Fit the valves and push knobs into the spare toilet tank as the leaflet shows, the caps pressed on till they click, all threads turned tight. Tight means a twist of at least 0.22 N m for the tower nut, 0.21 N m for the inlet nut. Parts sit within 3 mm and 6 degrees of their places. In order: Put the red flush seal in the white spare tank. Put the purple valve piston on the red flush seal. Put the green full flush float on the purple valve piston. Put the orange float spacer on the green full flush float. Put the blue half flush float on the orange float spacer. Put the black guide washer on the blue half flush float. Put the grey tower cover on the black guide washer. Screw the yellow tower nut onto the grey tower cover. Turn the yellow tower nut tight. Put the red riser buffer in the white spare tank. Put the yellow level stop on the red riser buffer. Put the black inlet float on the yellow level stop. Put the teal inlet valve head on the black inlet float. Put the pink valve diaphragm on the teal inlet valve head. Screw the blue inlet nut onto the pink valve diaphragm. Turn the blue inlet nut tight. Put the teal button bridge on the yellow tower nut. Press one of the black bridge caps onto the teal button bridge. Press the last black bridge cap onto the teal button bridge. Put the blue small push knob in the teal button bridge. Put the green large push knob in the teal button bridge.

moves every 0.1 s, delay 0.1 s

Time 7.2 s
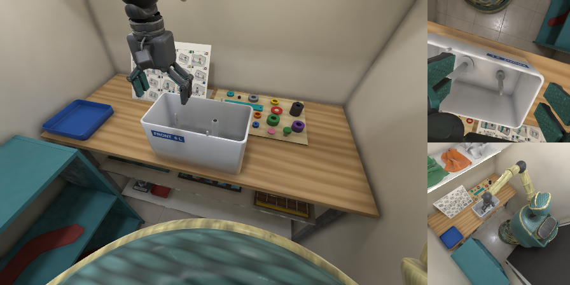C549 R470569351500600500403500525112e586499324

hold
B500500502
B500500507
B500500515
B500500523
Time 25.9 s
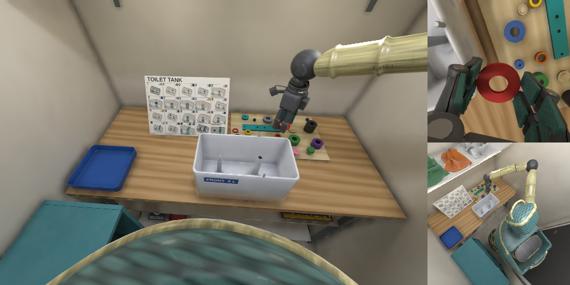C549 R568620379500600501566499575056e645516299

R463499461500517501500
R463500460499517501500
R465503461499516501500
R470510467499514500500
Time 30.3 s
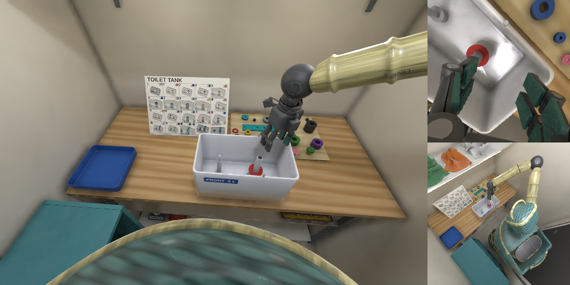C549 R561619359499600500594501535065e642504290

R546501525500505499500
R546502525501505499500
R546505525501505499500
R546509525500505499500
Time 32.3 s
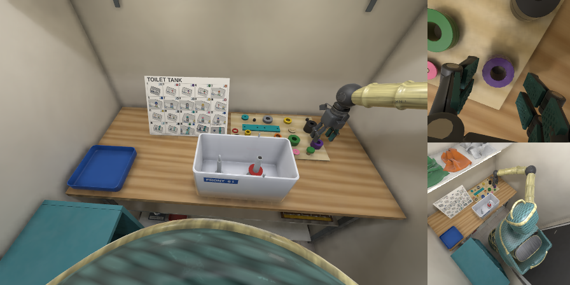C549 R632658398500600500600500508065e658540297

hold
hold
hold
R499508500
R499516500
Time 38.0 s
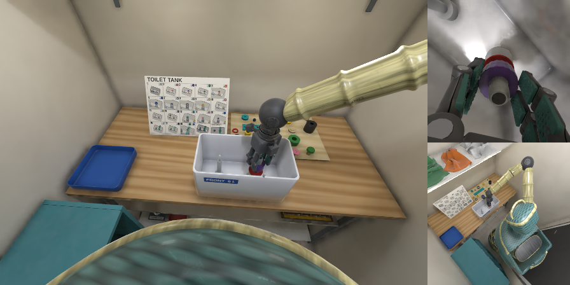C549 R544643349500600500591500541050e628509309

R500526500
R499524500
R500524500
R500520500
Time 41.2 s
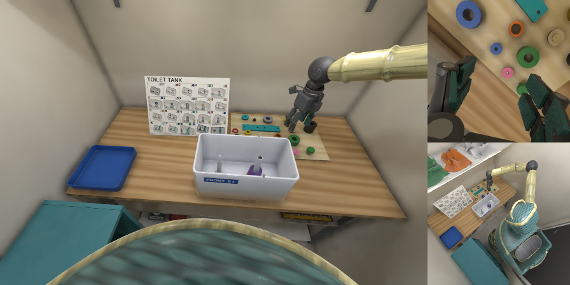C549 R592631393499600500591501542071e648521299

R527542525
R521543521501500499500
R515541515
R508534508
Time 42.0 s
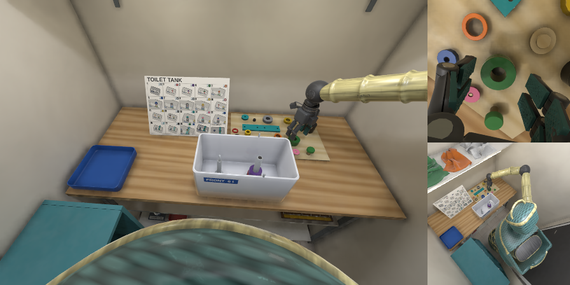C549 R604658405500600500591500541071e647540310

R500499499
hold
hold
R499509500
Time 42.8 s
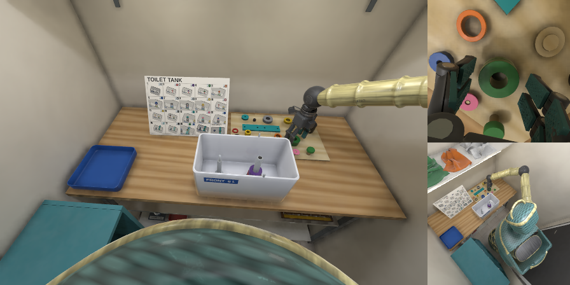C549 R604665404500600500591500541071e647543312

R499505499
R499501499
hold
R500500500500500500474
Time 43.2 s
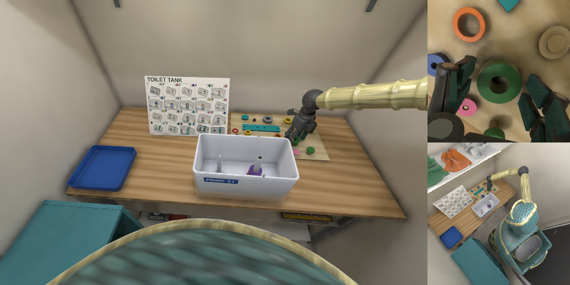C549 R604667404500600500591500541071e647544313

hold
hold
hold
R499498500
R499488500
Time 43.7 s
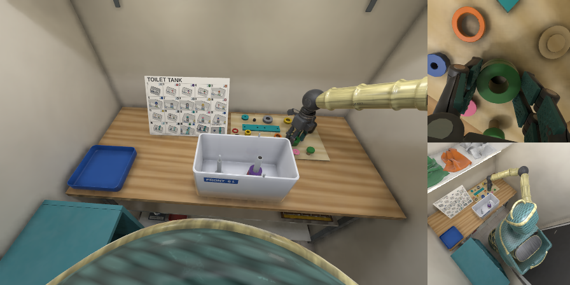C549 R604667404500600500591500541055e647544312

R499475500
R498462498
R496453496
R490449491
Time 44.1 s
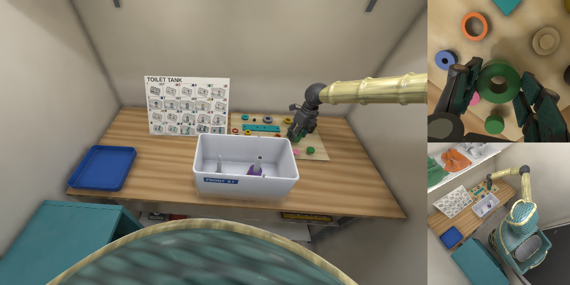C549 R604658404500600501591500541055e648539310

R483450485
R477453480
R472457476
R469461473
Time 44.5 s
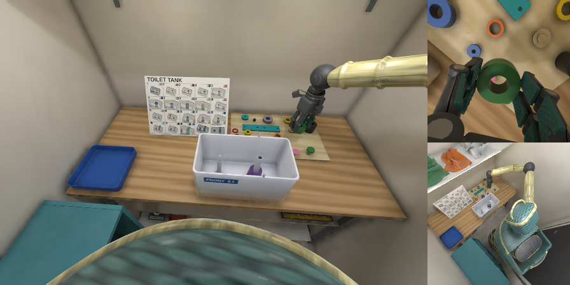C549 R596634397500600501591499541055e648524300

R468463471
R465468469
R462474466
R460482464
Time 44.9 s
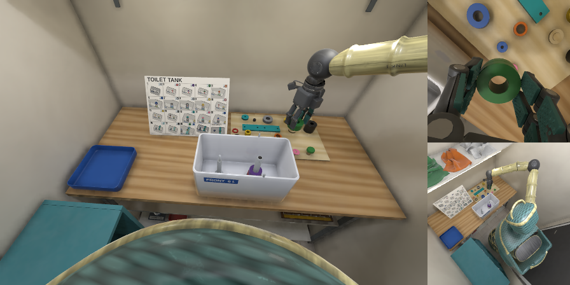C549 R582620384500600501591499541055e647513294

R459489463
R458495462
R457498462
R457500462
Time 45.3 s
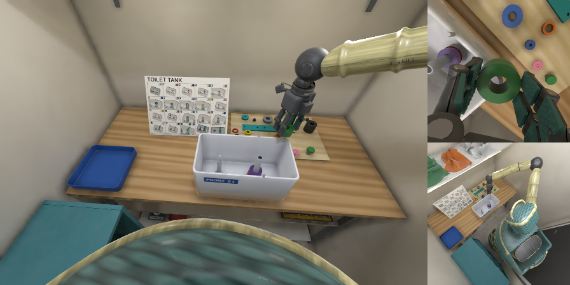C549 R567615370501600501591499541055e643507292

R458502463
R462507466
R468513471
R479518482
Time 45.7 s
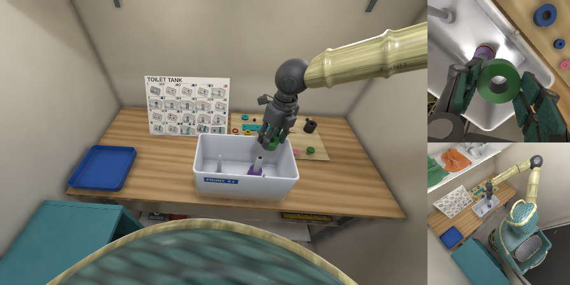C549 R550617354501600501591499542055e636500294

R490519492
R497512498
R499504499500500501500
hold
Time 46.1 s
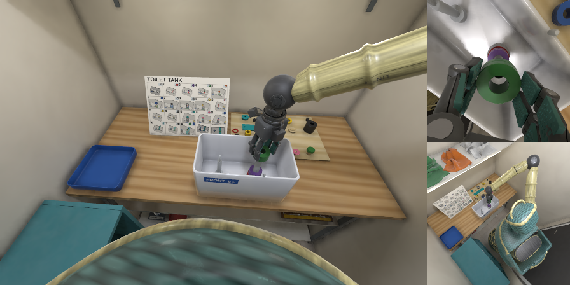C549 R544623349500600500591500541055e632501298

hold
R500505501
R501511501
R500513500
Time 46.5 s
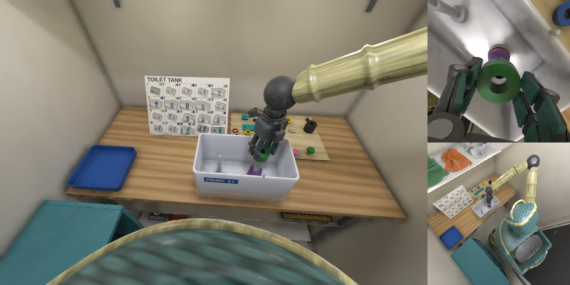C549 R544625349500600500591500541055e632502299

R500514500
R500518499
R500522500
R499525500
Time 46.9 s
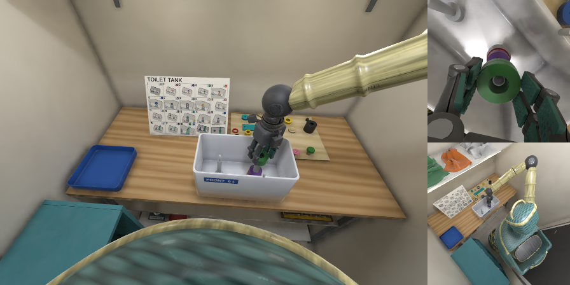C549 R545631349500600500591500541055e631504302

R499526500
R500526500
R500525500
R500526499
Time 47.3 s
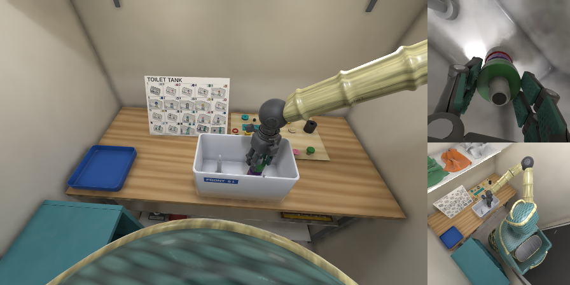C549 R544642349500600500591500541055e629509308

R500525500
R500522500
R500521500
R500516500
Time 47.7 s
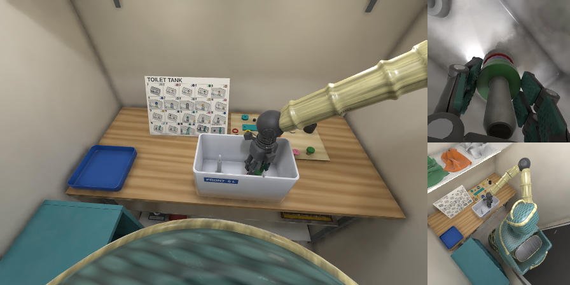C549 R545652349500600501591500541055e626514315

hold
hold
hold
R500502500
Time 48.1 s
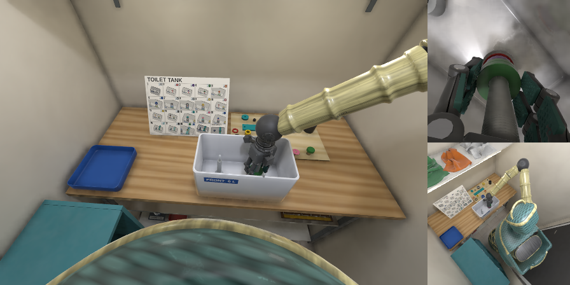C549 R545654349500600501591500541055e626515315

R500500500500500500513
hold
hold
hold
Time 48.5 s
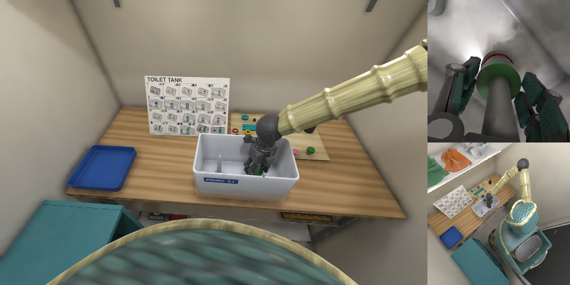C549 R545654349500600501591500541068e626515315

R500497500
R500486500
R499473500
R499460500
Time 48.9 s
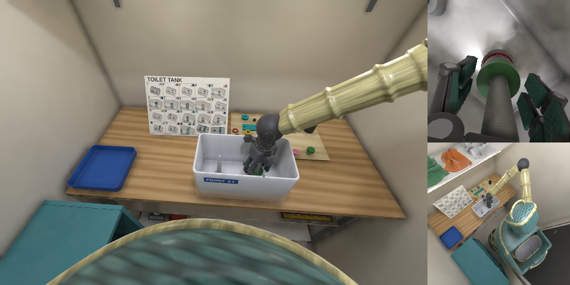C549 R545650349500600501591500541068e627511312

R500453500
R501449501
R504449505499500500483
R511458518
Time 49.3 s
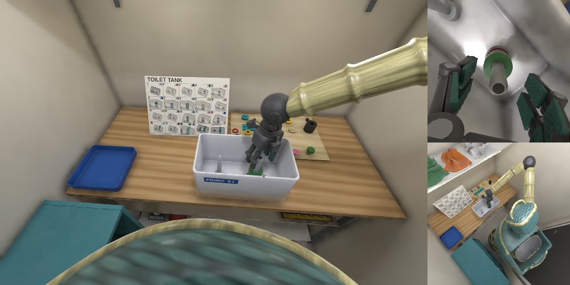C549 R545633349500600501591500541068e631504303

R520471532
R527486542
R530497545
R530502545
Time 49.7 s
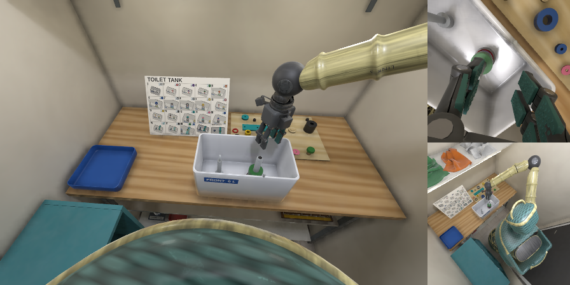C549 R554619363499600500591501542051e637505297

R531504545
R531508545
R529515544
R526522542
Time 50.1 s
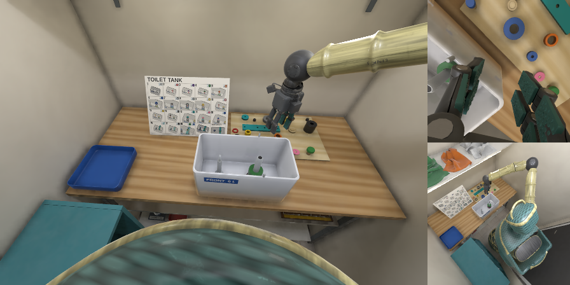C549 R567621383499600500591501542051e639513303

R525528539
R524533536
R523537534
R520540532
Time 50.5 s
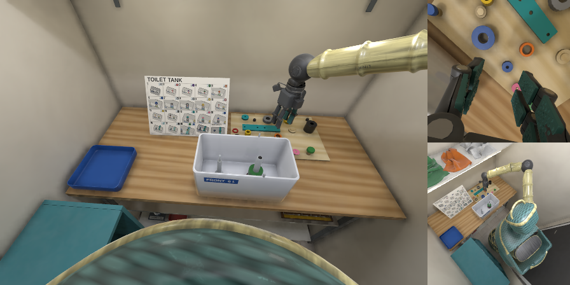C549 R578633399499600499591501541051e639525311

R518542528
R514543522
R510542515501500499500
R505535508
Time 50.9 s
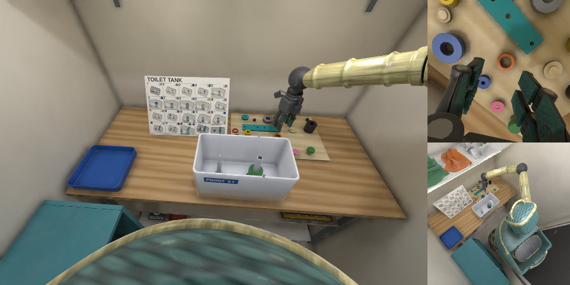C549 R585651411499600499591501541051e637538319

R501525504
R499513501
hold
hold
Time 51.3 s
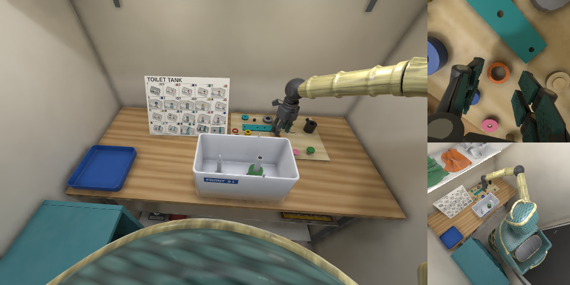C549 R586660412500600500591500541051e636542321

R500510499
R500520499
R500524499
R500520499
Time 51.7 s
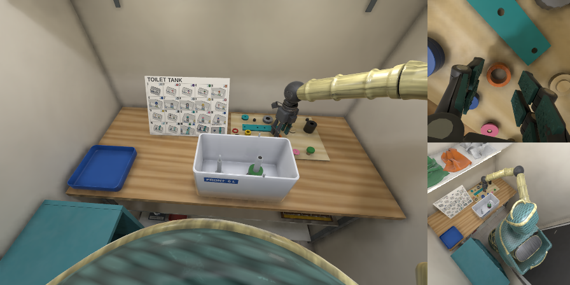C549 R586664412500600500591500541051e636544322

R499513499
R499506499
hold
hold
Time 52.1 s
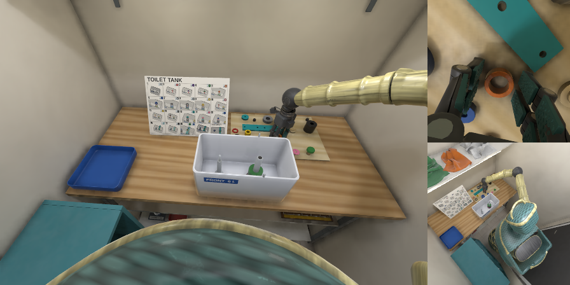C549 R586671412500600500591500541051e635547324

R500500500500500500474
hold
hold
hold
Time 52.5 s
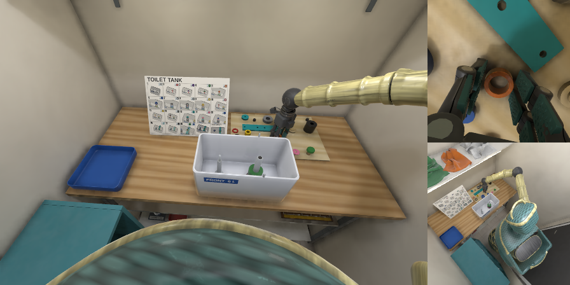C549 R586671412500600500591500541035e635547324

R499498500
R499488500
R499477500
R499464498
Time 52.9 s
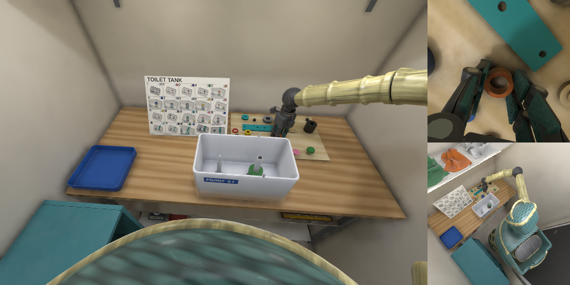C549 R586669412500600500591500541034e635546323

R497457496e502473488
R493452491
R489452484
R484454477
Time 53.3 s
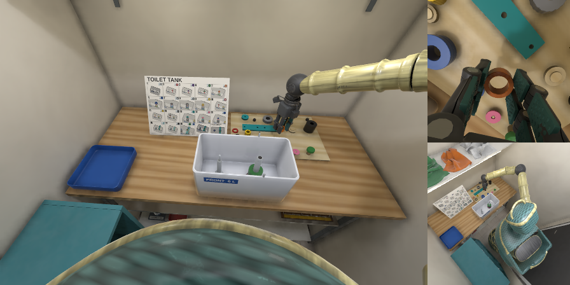C549 R584651410500600501591500541034e636535318

R481458472
R479461469
R478464467
R476468465
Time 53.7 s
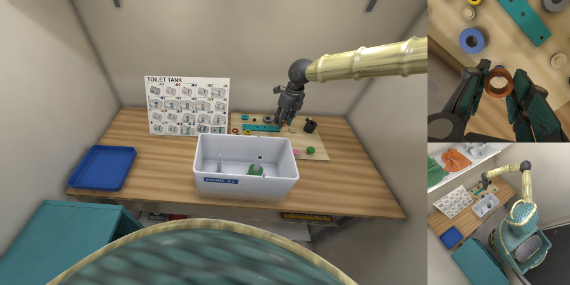C549 R576631397500600501591499542034e639519307

R474473462
R472479459
R470485457
R470491456
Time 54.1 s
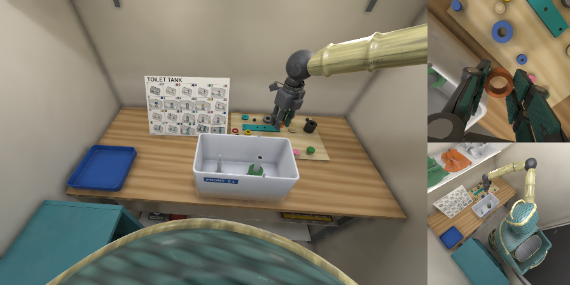C549 R565620380500600501591499542034e638509300

R469497456
R469500455
R470502456
R473508461
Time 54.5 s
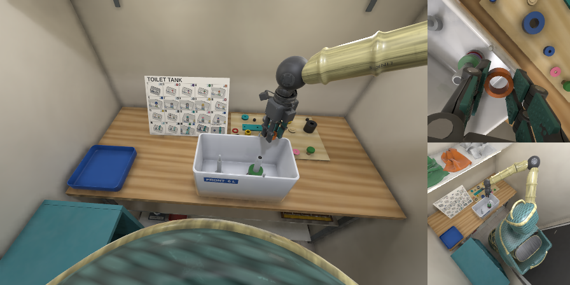C549 R554619363501600501591499542034e636504297

R478514468
R486518481
R494518491
R498511497
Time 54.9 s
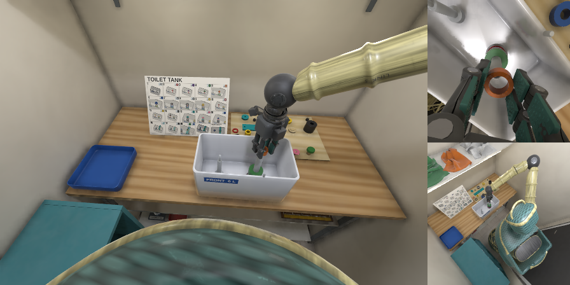C549 R545624350501600500591499542034e632501299

R500504499
hold
hold
R499505500
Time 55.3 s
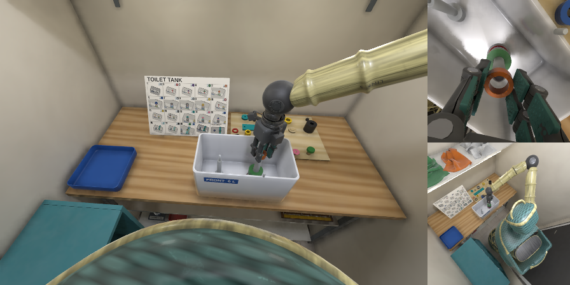C549 R545627349500600500591500542034e631502300

R499511500
R500514500
R500515500
R500519500
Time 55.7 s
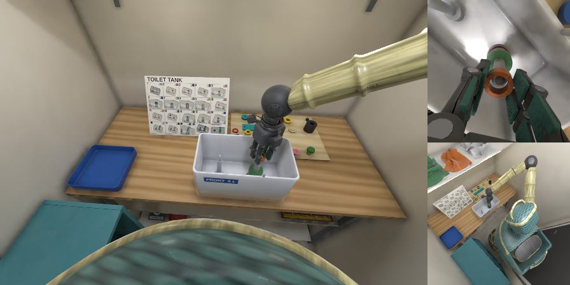C549 R545631349500600500591500541034e630504303

R500523500
R500526500
R499527500
R500527499
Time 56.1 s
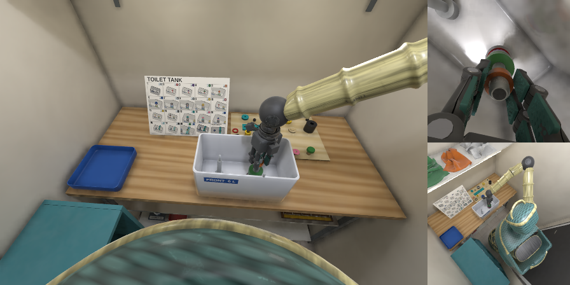C549 R544642349500600500591500542034e628509309

R500526500
R499523500
R500518500
R500511500
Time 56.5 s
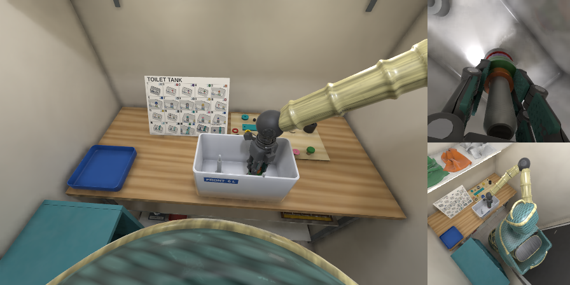C549 R544651349500600500591500541034e626513314

hold
hold
R500505500
R500501500500500500514
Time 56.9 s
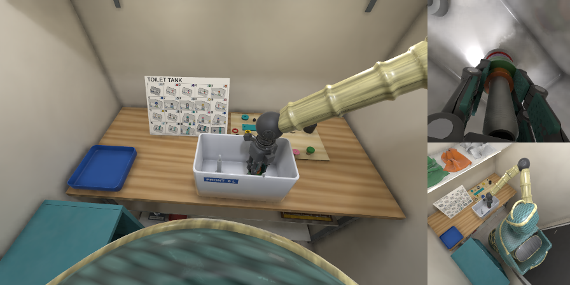C549 R544652349500600500591500542034e626513314

R500500500
hold
hold
R500496499
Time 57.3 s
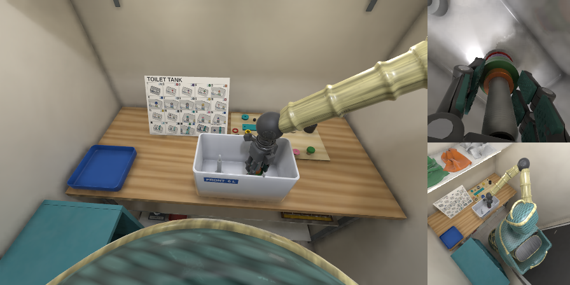C549 R545652349500600500591500542049e626513314

R500486500
R500473500
R499459500
R499451500
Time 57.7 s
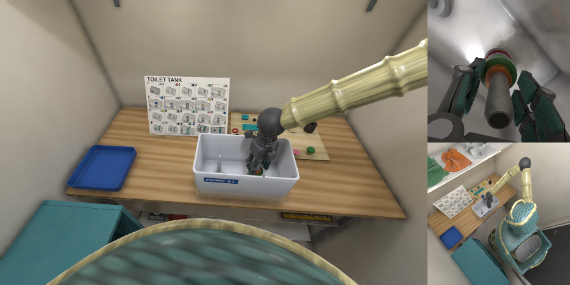C549 R545644349500600500591500542049e628507307

R500448506
R503451514499500500523
R509465529
R513480544
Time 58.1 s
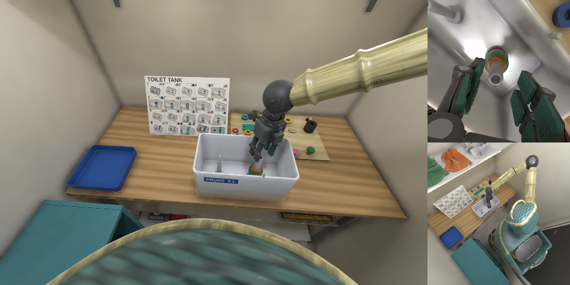C549 R545624351500600500591500542049e632501299

R515493552500500500500
R516501553
R516509552
R515516550
